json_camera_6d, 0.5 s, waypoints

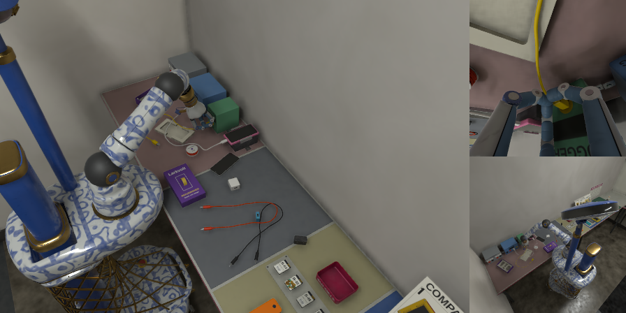R -132 -135 1701, 37 64 67, 62 -71 34, 0, tips 0 0 131, 10 0 131, -9 4 131. Base. Camera 1180, 0 -69 -73
{"arm": {"position": [-0.132, -0.135, 1.701], "rotation": [-0.695, -0.285, 0.660, 0.615, -0.710, 0.342], "gripper": 0.000, "thumb": [0.000, 0.000, 0.131], "index": [0.010, 0.000, 0.131], "middle": [-0.009, 0.004, 0.131]}, "base": [0.000, 0.000, 0.000]}

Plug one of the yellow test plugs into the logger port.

{"arm": {"position": [-0.129, -0.136, 1.702], "rotation": [-0.691, -0.286, 0.664, 0.618, -0.711, 0.337], "gripper": 0.010, "thumb": [0.000, 0.009, 0.121], "index": [-0.005, -0.006, 0.116], "middle": [0.007, -0.004, 0.116]}, "base": [0.000, 0.000, -0.001]}
